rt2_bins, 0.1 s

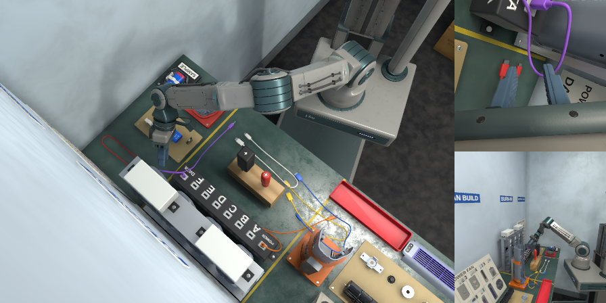R 512 -463 123, 63 9 -78, 76 18 63, 32. Camera 804 -52 1351, -30 -17 -94, -37 93 -5

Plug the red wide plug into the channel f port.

0 129 123 126 140 131 122 181
